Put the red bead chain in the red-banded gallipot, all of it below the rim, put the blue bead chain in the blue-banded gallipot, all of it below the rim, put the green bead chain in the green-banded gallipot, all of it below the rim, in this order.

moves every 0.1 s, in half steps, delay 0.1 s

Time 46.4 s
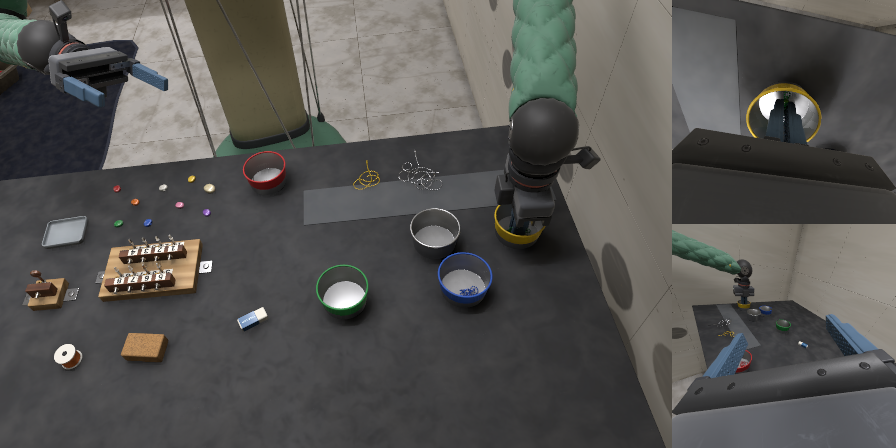C552 R409621415582507443450459424110e284651537 L555681380500600500497500400004e571598503

hold
hold
hold
hold
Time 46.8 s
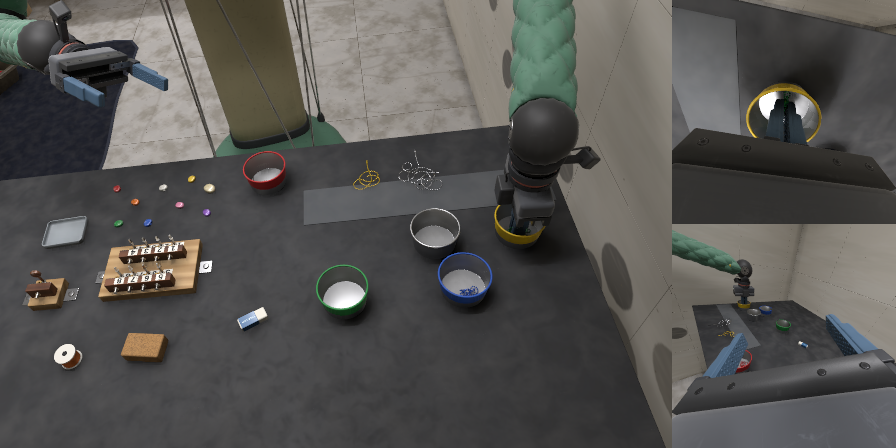C552 R409621415582507443450459424110e284651537 L555681380500600500497500400004e571598503

hold
hold
hold
L499486502498500499500
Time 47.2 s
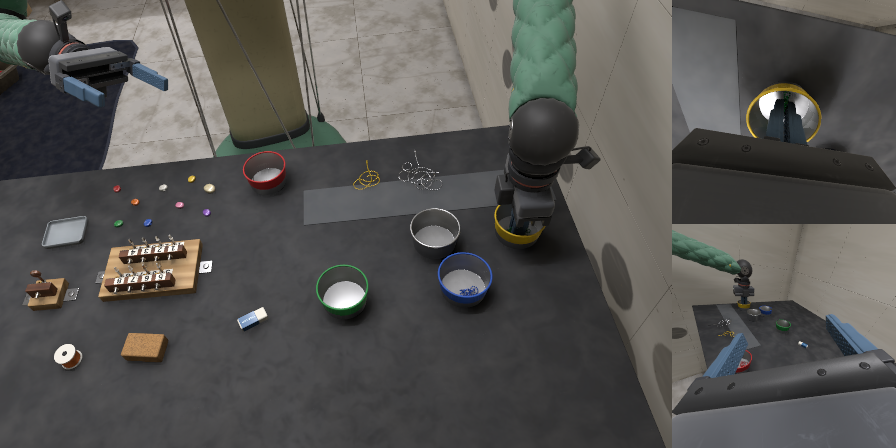C552 R409621415582507443450459424110e284651537 L555681380500600500497500400004e571598503

L500470500496500500500
L500440500492500498500
L498416499489500496500
L498400496487500495500
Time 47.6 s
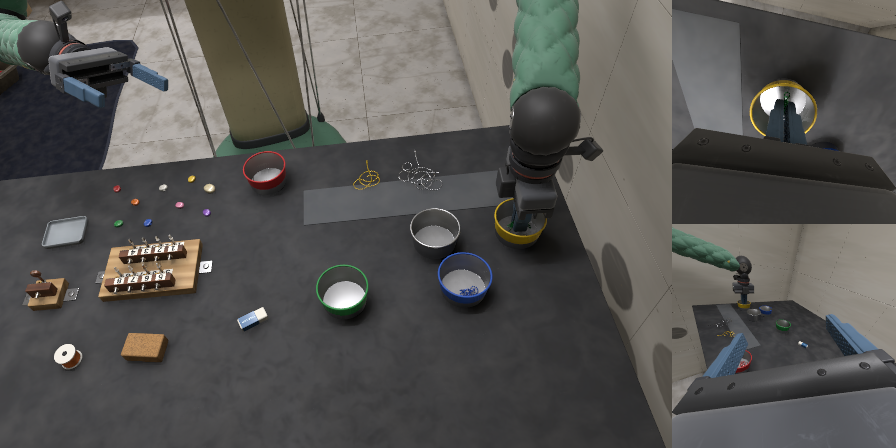C552 R409621414582507443450459424110e284651537 L556671380502600495497495400004e576594506

L491400495487500495500
L467414486483500493500
L438436476479500493500
L417464469477500492500
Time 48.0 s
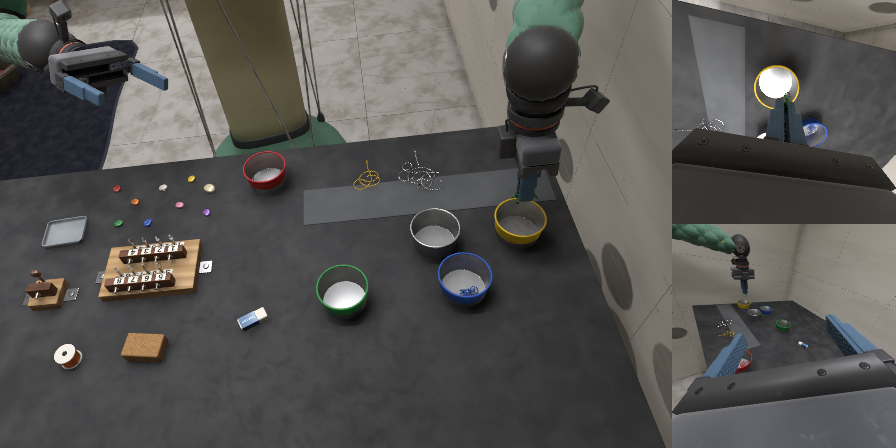C552 R409621415582507443450459424110e284651537 L549653376507598482497482402003e579589508

L407488465479500493500
L400502466482500492500
L401502467482500492500
L403502468481500494500
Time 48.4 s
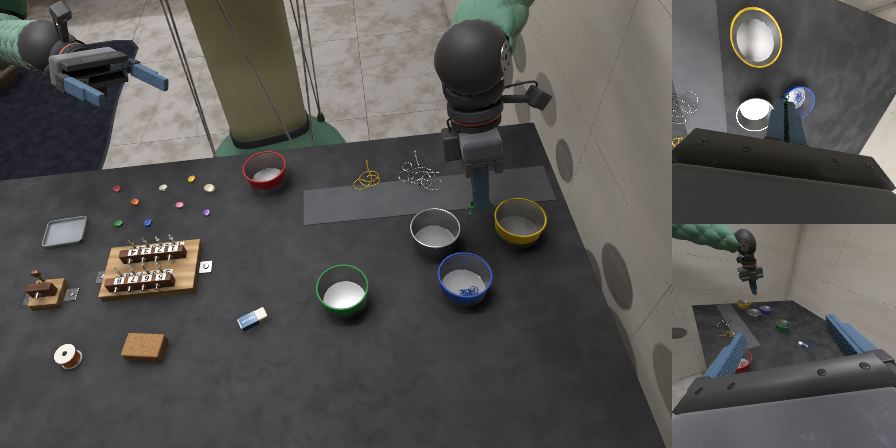C552 R409621414582507443450459424110e284651537 L531652370513595470496471405003e573593502

L403502468481500494500e452520459
L404500466479500493500
L404498466479500493500
L401502467482500492500
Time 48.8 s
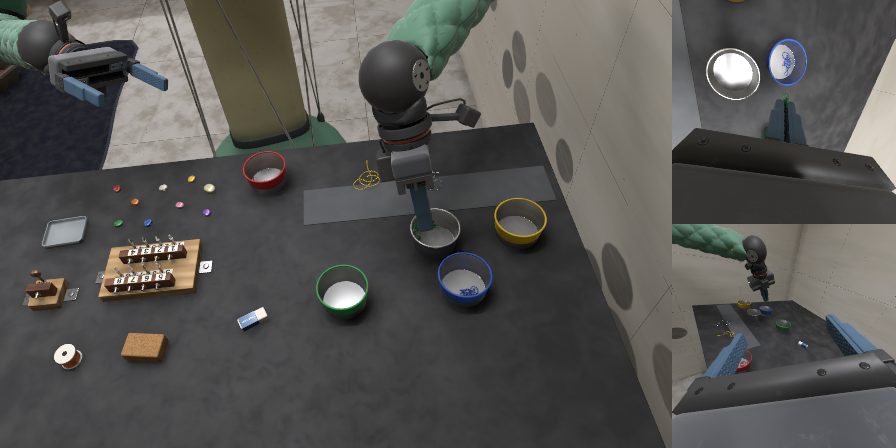C552 R409621415582507443450459424110e284651537 L511653362517589457494457410003e563597494

L406500467482500492500
L408500468481502494500e435518456
L419500472482500495500e441514462
L442498481487500495500
